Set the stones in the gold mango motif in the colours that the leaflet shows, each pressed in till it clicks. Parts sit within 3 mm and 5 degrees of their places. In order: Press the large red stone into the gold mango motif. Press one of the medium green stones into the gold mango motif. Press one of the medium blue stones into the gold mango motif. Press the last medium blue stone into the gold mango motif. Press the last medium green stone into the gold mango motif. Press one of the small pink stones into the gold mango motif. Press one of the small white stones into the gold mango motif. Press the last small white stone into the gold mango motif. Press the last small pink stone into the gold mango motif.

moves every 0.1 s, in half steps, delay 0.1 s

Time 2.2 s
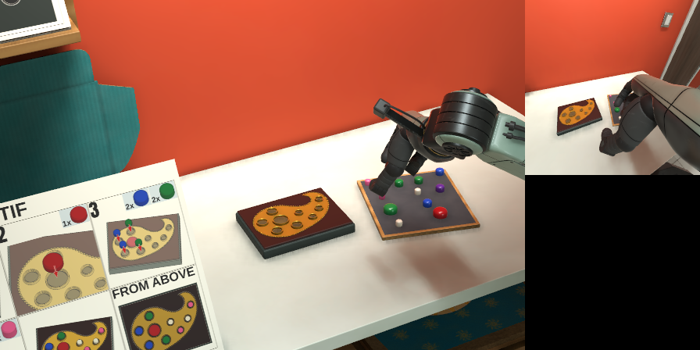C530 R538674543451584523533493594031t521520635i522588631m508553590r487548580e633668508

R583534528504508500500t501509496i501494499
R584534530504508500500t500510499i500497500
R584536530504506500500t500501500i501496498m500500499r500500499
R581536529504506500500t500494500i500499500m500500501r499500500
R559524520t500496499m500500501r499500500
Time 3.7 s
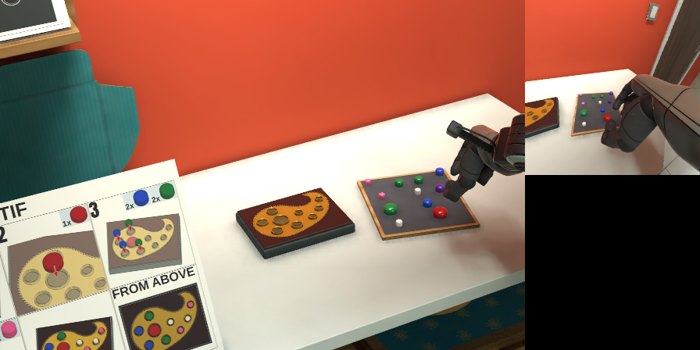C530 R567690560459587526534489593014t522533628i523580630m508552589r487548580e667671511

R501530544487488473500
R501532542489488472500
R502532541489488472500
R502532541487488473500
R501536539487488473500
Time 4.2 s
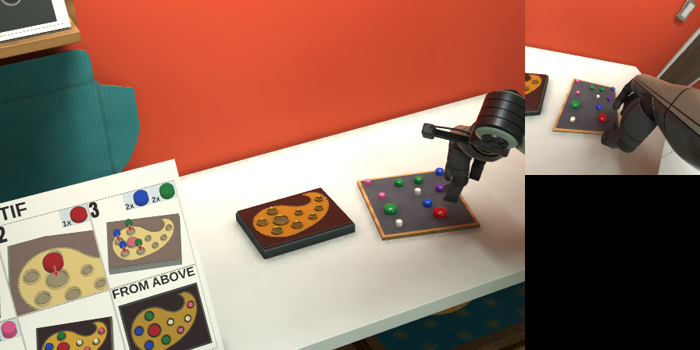C530 R569700571481598510520494598014t522533628i523580630m508552589r487548580e658671511

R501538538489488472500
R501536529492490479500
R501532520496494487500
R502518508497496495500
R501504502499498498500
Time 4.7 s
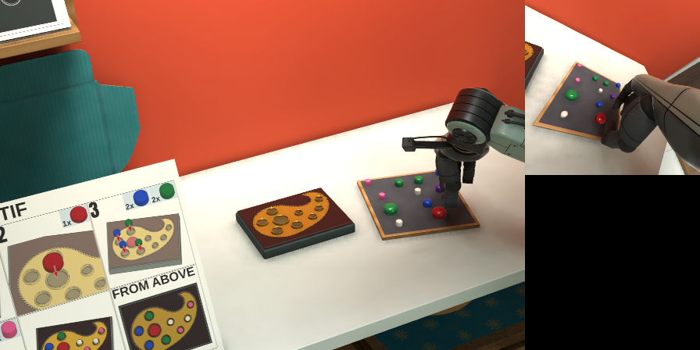C530 R570710578500600500511500599014t522533628i523580630m508552589r487548580e649670515

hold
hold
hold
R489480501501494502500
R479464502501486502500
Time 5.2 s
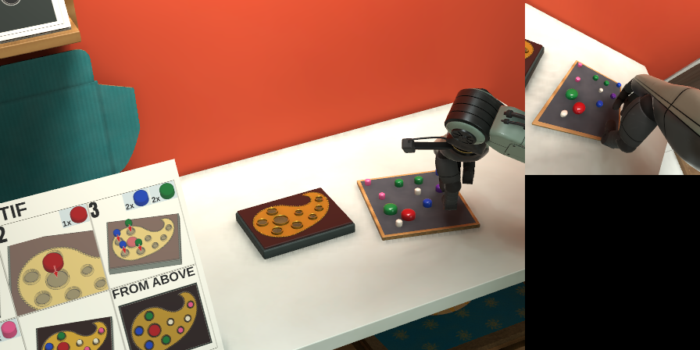C530 R570709578500600500510500600014t522533628i523580630m508552589r487548580e649670516

R470474502500478500500
R461494501499472498500
R459508502500470500500
R461514501501472502500
R470520502501478502500
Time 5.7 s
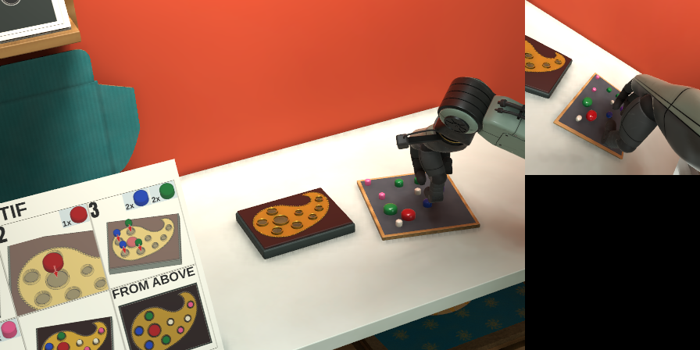C530 R560706579501600500486500599014t522533628i523580630m508552589r487548580e645670517

R479524502500484500500
R489516501
hold
R499500498
hold
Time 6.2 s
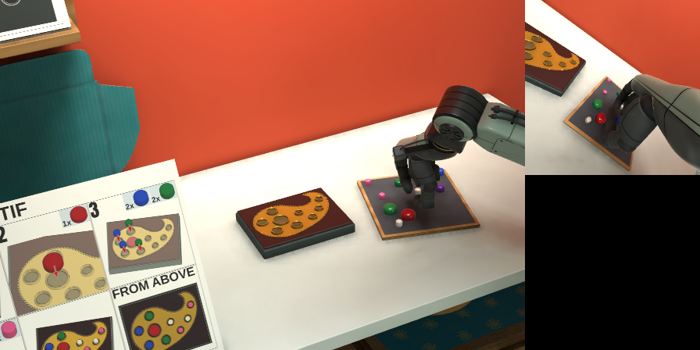C530 R556710579501600500476500597014t522533628i523580630m508552589r487548580e644670518

R500504500
R491518500
R485534496
R489536496
R496528500t500501500i500499500
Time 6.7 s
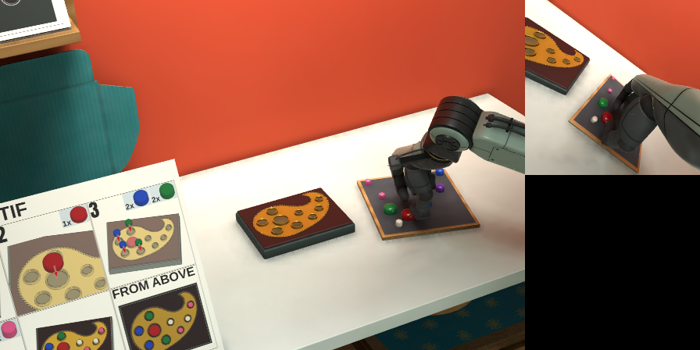C530 R553715579501600500476500597014t522533628i523580630m508552589r487548580e643670518

R500516500t500504500i500496500
R502508499
Rt500504500i500496500
Ri501495500
Rt500498500i500498500
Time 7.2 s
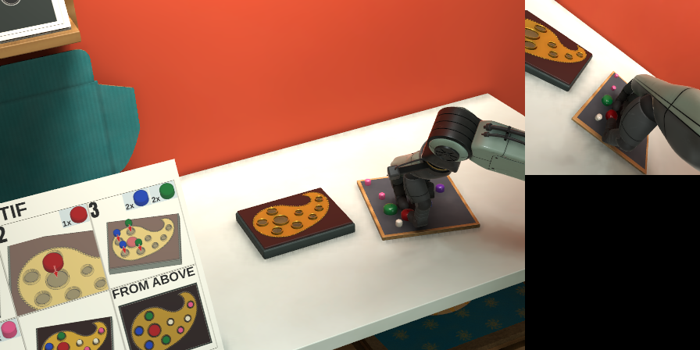C530 R553718579500600500477500597008t522537628i524576630m508552589r487548580e644670518

Rt500499499i500499499
Rt500502498i500498498m500500497r500501497
Rt500502499m500500496r500500496
R498498501t501503499i501497499m500500496
R494486501t501503499i501495499m500500496r500500497
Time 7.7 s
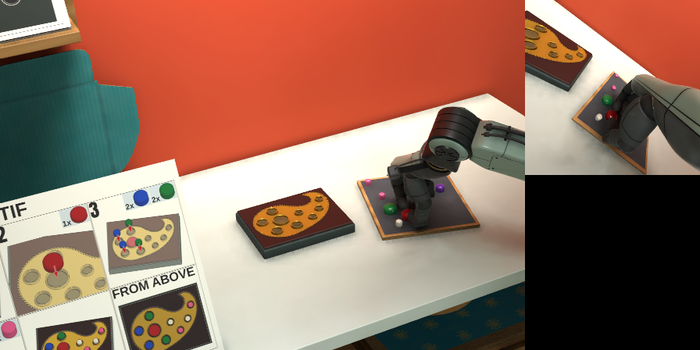C530 R553718579500600500477500597008t522536628i524575630m508553586r487549576e644670517

R487472500500498500500t500504499m500500496r500500497
R463460498t500505499i501494498m500500496r500500497
R437454498500496500500t500506498i501494497m500500496r500501497
R416460497500496500500i501494497m500500496r500501497
R407470497500496500500
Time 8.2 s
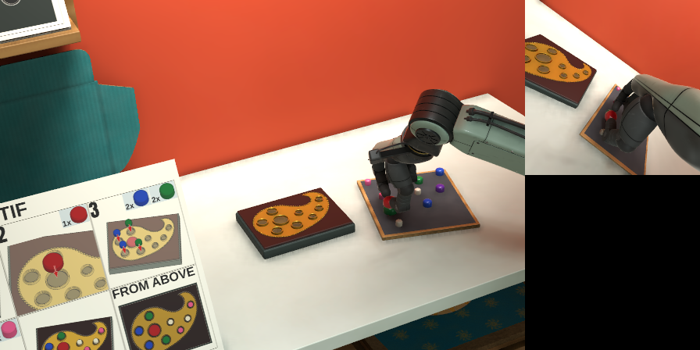C530 R543709578500600500474500597008t522536629i524574631m508553579r487549572e636668520

R402476495500496500500m500501497r500501497
R402480495498496501500
R402488495498496501500
R403494497501496502500r500501499
R406500495501494502500
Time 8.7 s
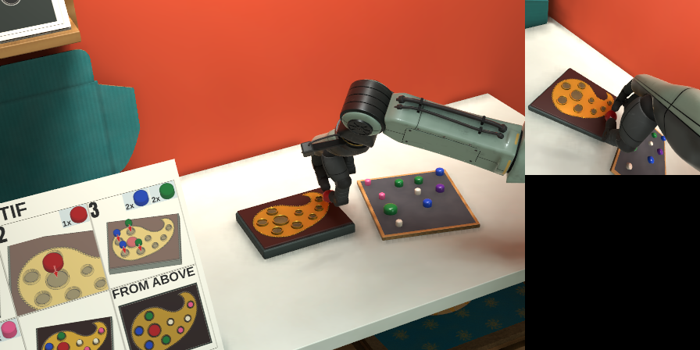C530 R515704577501600500471501596009t522536629i524574630m508554576r487550568e612658525

R411506497
R429516497499498503500
R447524497
R470524499501498502500
R489518501
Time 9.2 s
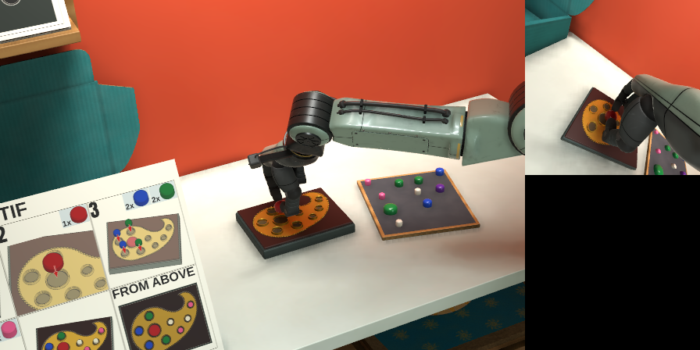C530 R495708576501600499468501595009t522536629i524574630m508554576r487551568e592644528

R503514501
hold
hold
R500500500
Rt501507497i501493497
R501506502t501512495i502489495m500500501r500500501
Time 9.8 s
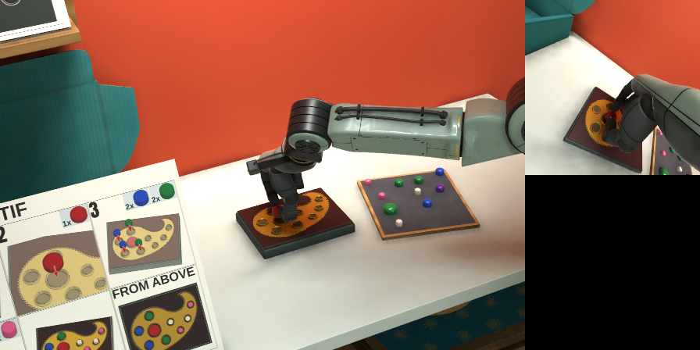C530 R495710576500600500468500595009t522536629i524574630m508554576r487551568e591643528

R504514503t502518491i503483491
R503516501t502519491
R502514499i503482491r500500499
R500510500m500500499
R500512500t502520490
